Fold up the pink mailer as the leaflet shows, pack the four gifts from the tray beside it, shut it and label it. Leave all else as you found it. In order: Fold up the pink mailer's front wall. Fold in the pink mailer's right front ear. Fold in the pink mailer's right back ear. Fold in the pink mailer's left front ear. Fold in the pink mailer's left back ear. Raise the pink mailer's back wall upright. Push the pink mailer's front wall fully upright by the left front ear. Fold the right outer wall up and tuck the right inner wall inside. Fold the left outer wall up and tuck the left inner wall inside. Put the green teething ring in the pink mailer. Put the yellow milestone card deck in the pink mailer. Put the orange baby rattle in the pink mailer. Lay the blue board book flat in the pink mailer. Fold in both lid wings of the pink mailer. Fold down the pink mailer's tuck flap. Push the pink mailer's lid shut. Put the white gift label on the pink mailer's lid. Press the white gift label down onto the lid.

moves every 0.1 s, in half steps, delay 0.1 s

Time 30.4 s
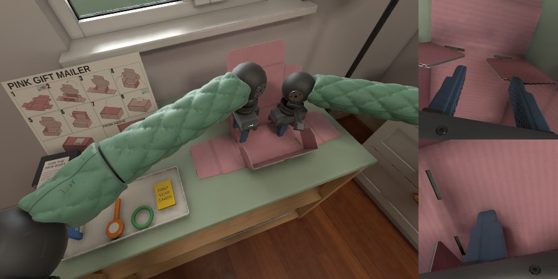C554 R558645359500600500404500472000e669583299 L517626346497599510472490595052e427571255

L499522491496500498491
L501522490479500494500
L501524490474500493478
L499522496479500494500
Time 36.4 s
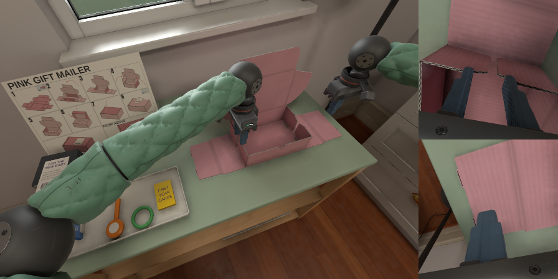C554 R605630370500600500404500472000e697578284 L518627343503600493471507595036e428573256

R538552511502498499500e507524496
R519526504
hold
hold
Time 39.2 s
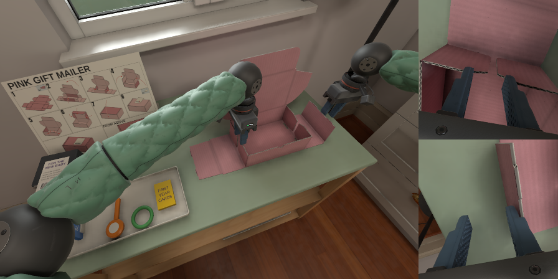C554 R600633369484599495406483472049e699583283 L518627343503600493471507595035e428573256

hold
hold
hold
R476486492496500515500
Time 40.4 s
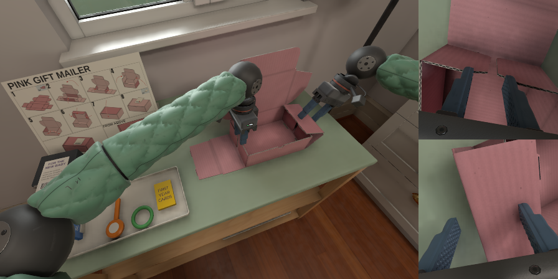C554 R577628362452587485417450475069e697590285 L518627343503600493471507595036e428573256

R443508483503500491497
R453510488511502483500
R465510494518504476491
R481516503528506470500
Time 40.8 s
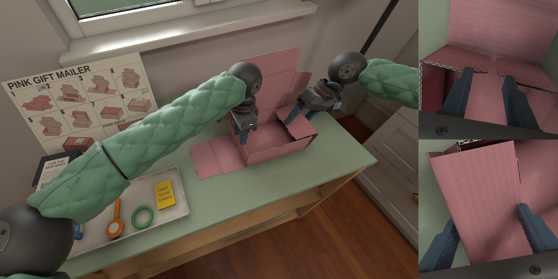C554 R566630359460591491413459473060e691587289 L518627343503600493471507595035e428573256

R494524513538508467490
R502526521545508470500
R504526524549506477492e487482506
R507520524550504478500e491486504 Le506514506
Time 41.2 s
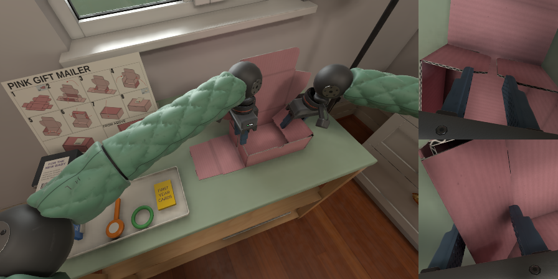C554 R565635362481596519405487471043e687582291 L518627343503600493471507595036e428573256

R507514522547502476485
R507504514529500486500
R511502505511500495490
R512502504502502499490
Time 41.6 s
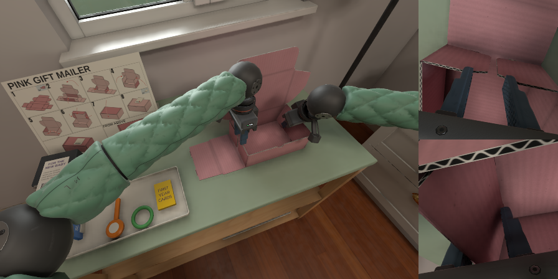C554 R566638366491589545405506470027e686578291 L518627343503600493471507595036e428572256

R512502504499502498490
R509500503498502504490
R506500501498502511490
R506502501498502508492
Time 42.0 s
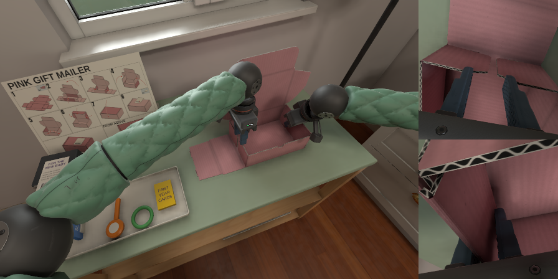C554 R567638367488589544405502470014e688580290 L518627343503600493471507595036e428572256

R506504501500502500493
R503512501
R501524502
R500534500
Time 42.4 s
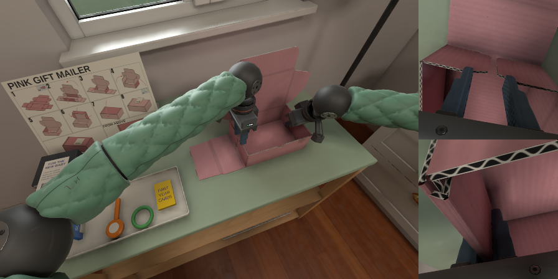C554 R568639367486589544405500470009e690581289 L518627343503600494471507595036e428572256

R502540499
R502540499e492516503
R502544499
R501542502502502499504
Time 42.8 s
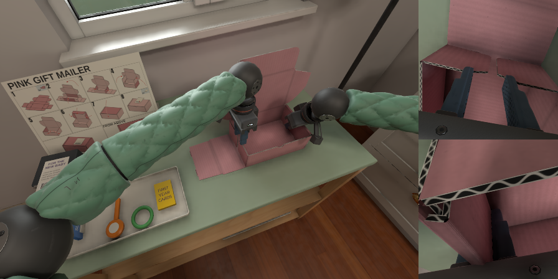C554 R568642367487590542405500470010e689582290 L518627343503600494471507595036e428573256

hold
R499536503
hold
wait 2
R499530506506500501500 L491494497
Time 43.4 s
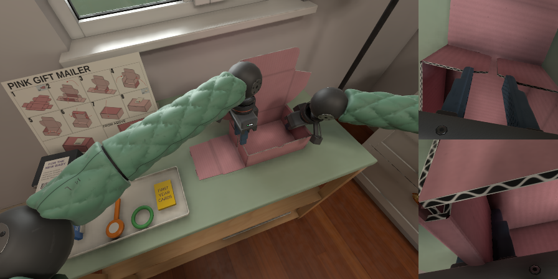C554 R568642367487590541405500470009e688582290 L518627343503600493471507595036e429573256

R497524509 L481472496501496502496
L465464494501476502500
R497524507507500503500 L453468488502456503485
L445486482502444503500e461492471
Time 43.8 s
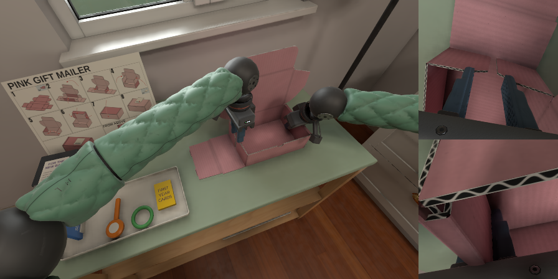C554 R568642367487590541405501470009e688582290 L514623343502600493463507593031e426571254

L442498481504436502492e461494471
L443506480504434502500e460502469
L445508482502434503493e464506471
L445510482502434503500e467504472
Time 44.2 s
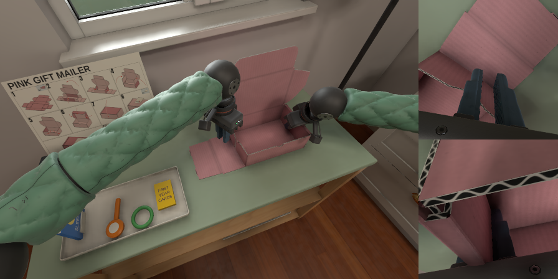C554 R568642367487590541405500470009e688582290 L502623339502600497426504567015e416569246

L445512482502434503494e466506470
L445518482501436502500e471508474
L442530481501436502500e468512471
L431552479501434502500e462526465
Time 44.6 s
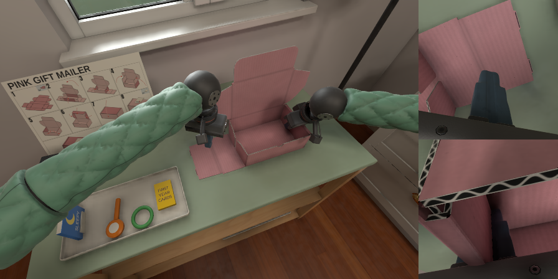C554 R568642367487590541405500470009e688582290 L490626335501600499403501523000e408569239

L427566477500436500500e461534463
L438562479500448500500
L457546486500464500500
L478524493500480500500
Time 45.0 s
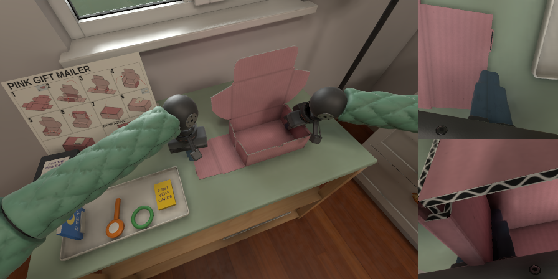C554 R568642367487590541405501470009e689582290 L476638330500600500402500478000e399574230

L495508496
hold
hold
L500498500
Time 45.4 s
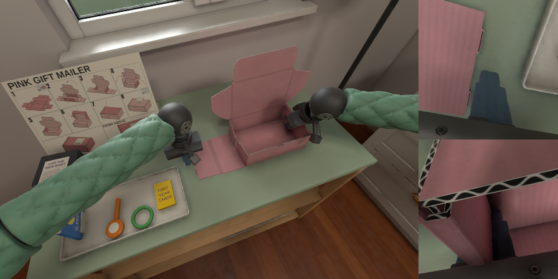C554 R568642367487590541405501470009e688582290 L473642329500600500405500469000e398576228

hold
hold
L503498501
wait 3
L504510502
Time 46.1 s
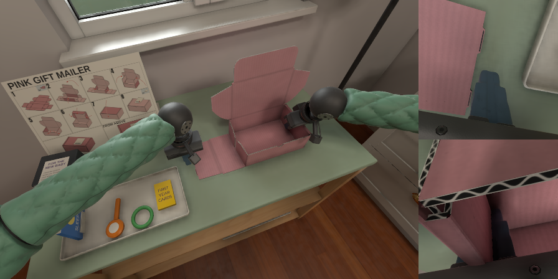C554 R568642367487590541405500470009e688582290 L473642330500600500405500470000e398576228

L506518506
L506516506
L507506503
L510500501
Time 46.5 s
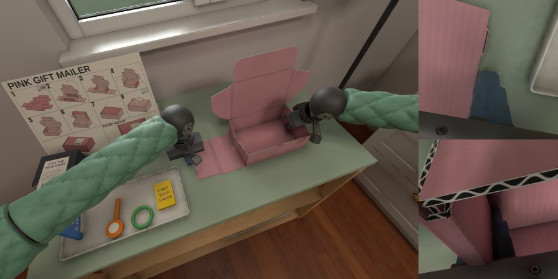C554 R568642367487590541405500470009e688582290 L474645331500600500405500470000e399577229

L511498502
L508496502
L508492502
L508486502
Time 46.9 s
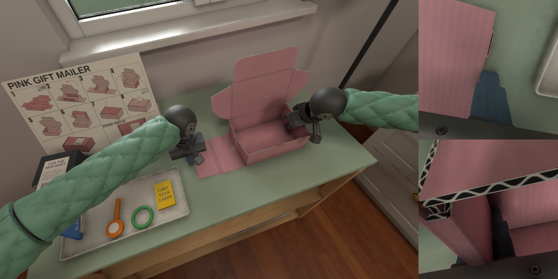C554 R568642367487590541405500470009e689582290 L475645331500600500405500469000e400577230

L508476502
L514466503502500499500e508488509
L518460505e513480513
L522458504
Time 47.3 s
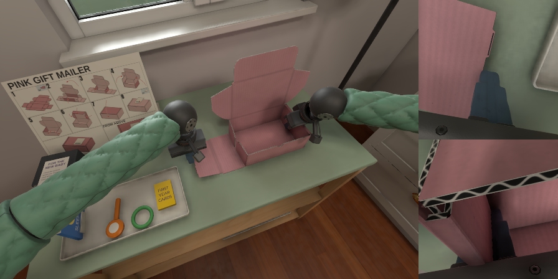C554 R568642367487590541405501470009e689582290 L476641331499600500405499469000e400575231

L528464506
L534466508
L540472509501500497500
L549482513503500491500
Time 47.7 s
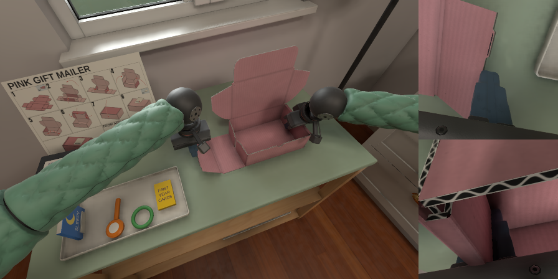C554 R568642367487590541405501470009e689582290 L480632333499600500405499469000e403571233

L553494515506500484540
L532518508507502478540
L504538499508502476540
L495544496503500483540
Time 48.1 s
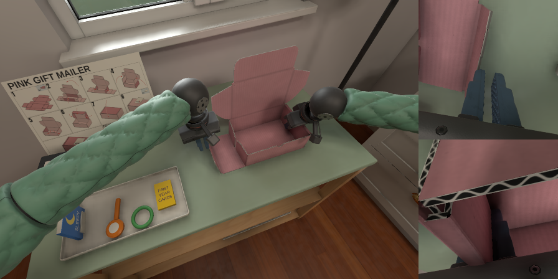C554 R568642367487590541405500470009e688582290 L488628335509600504405510469022e404572235

L498538497499500496529
hold
hold
R499524503 L501496497500500500500
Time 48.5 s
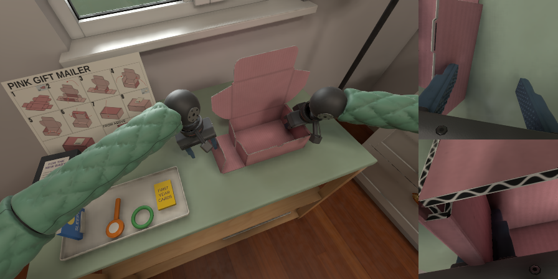C554 R568642367487590541405501470009e689582290 L487634335516599505406517470069e401577232

hold
L502500499
hold
hold
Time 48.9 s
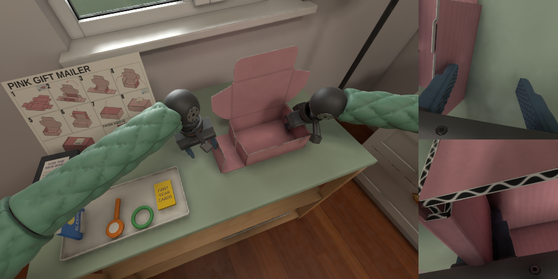C554 R568642367487590541405501470009e688582290 L487633335516598506406517470069e401577232

hold
L521486506505500482500e501510502
Re495514503 L543474514509500467500
L554472517512500463500
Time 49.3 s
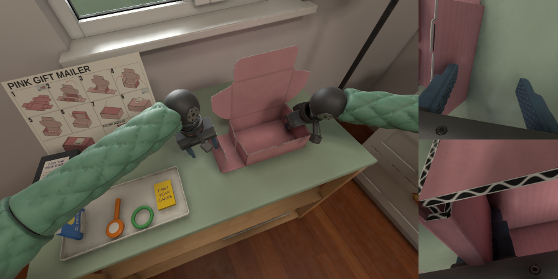C554 R568642367487590541405500470009e688582290 L489633335521598507407522470069e400577231

L560480518509500467500
L563490518508500473500
L565494519507500478500
L567498518
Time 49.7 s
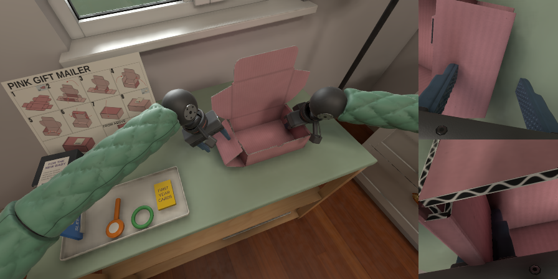C554 R568642367487590541405501470009e688581290 L501628340543589514415545472069e401583232

L564502517
L559504516499500503500
L553508515498500508496e548492547
L543512514501498519500e550478546
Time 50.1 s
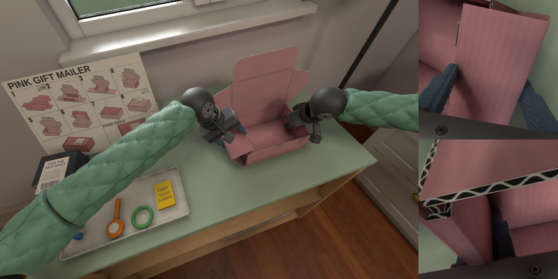C554 R568642367487590541405501470009e688581290 L515629344547587515417549473070e407586239

L532514515503496529489e557464549
L514518514508494540500e556452544
L497522514513492549490e550448536
L484526516522492548500e543454529
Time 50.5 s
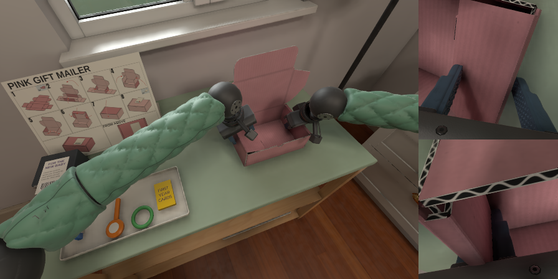C554 R568642367487590541405500470009e688582290 L522632347527595517409531471060e417577248

L484528520530494545490
L478522517530496545500
L479518516526498543490
L481508508518498527486
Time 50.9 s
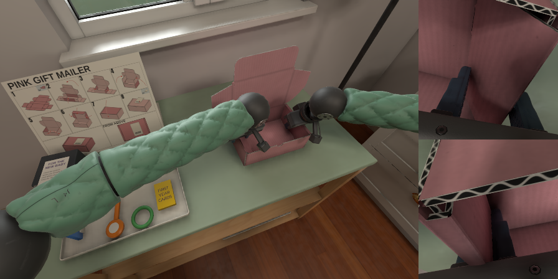C554 R568642367488590542404501470009e688581290 L518637351492593535405502470041e425567253

L484504501507500510478
L484504498
L489504498501498502490
L493504500502498496490
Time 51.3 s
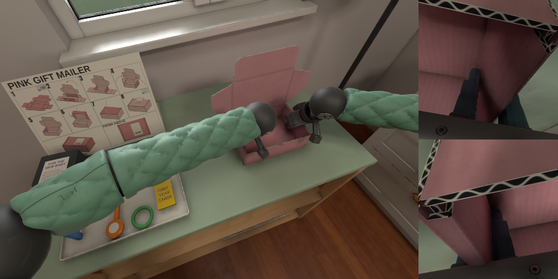C554 R568642367488590542404501471009e688581290 L515638351482589541405494470019e426565254

L496504501503498491491e489514495
L494506499503498493491
L494510499
L497520499
